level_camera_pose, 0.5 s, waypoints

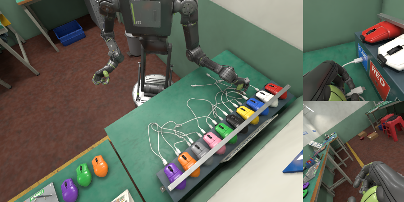R -361 753 535, 1 35 -94, -100 1 -1, 10, tips 18 29 106, 18 64 107, 6 43 74, -10 40 66, -22 39 60. L 536 823 495, 31 85 -42, -82 2 -58, 3, tips 18 -33 107, 18 -57 109, 6 -45 63, -10 -43 55, -22 -42 51. Base. Camera 855, -5 87 48, 100 5 0
R410688384501535406400501499010t500500500i500500500m500500500r500500500l500500500 L634706374531585458418502442003t500500500i500500500m500500500r500500500l500500500 B500500500

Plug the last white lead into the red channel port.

L638705369531586459416504445000t500493497i501508495r500501501l501500500
